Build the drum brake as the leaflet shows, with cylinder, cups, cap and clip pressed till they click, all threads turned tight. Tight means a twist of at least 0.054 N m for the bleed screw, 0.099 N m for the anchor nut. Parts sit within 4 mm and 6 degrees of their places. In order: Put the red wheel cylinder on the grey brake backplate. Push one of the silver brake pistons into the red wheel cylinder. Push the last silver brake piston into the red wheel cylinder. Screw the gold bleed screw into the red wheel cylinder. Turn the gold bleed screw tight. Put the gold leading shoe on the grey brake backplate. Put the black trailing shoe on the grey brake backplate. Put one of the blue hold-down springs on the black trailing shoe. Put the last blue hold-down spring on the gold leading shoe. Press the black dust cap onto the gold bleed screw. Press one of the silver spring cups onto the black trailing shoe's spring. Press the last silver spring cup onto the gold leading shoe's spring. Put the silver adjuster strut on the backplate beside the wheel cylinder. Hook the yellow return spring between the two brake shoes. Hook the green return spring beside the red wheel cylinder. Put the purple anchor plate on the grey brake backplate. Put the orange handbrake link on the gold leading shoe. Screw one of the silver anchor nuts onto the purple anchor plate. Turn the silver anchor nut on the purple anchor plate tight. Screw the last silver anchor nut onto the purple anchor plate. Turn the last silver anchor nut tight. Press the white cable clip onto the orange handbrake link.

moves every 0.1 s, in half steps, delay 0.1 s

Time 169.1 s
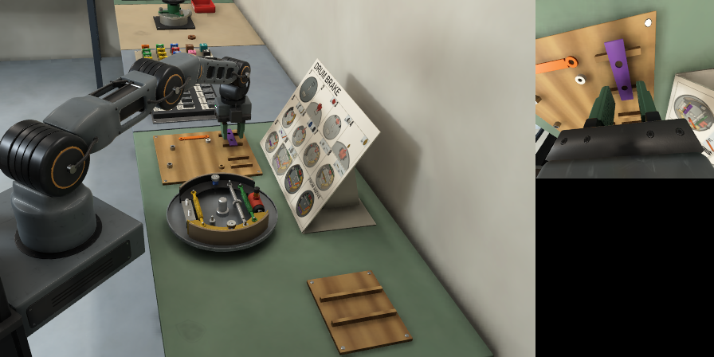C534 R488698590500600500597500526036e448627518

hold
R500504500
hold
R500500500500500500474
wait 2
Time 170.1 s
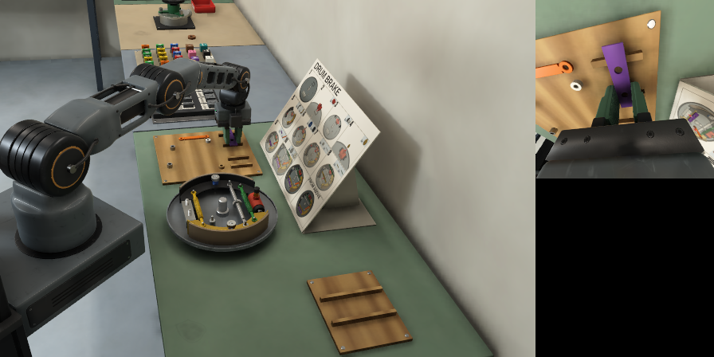C534 R488701590500600500597500526021e448629518

hold
R500480497
R500462493
R496460472
R491468451
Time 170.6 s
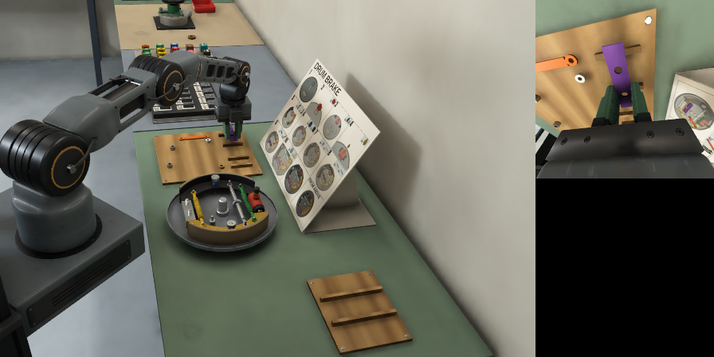C534 R488697589500600500597500526021e448624518

R488470439
R486472422499500502500
R480474403
R477476390
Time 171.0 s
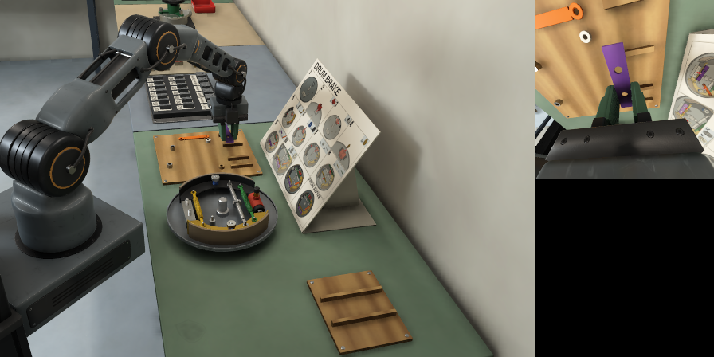C534 R485689573500600501597500526021e447601511

R478480386
R478484386
R479486384
R477486383
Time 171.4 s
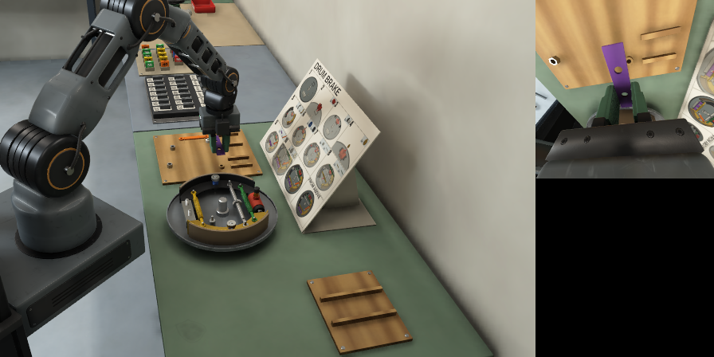C534 R480685548500600501597500526021e444581498

R478488386
R478490386
R478492386
R478494386
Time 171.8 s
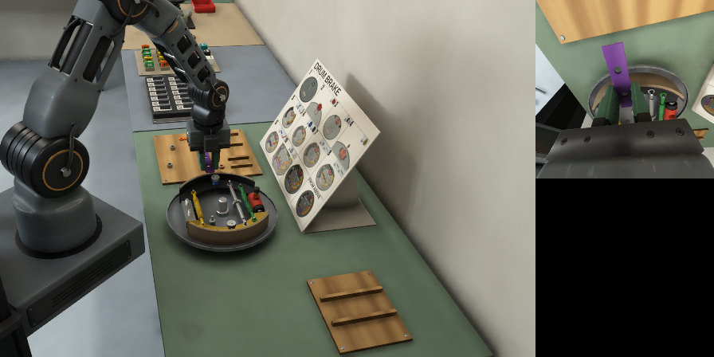C534 R475682522500600501597499526021e440568484

R478498386
R479502387
R480506390
R485514419
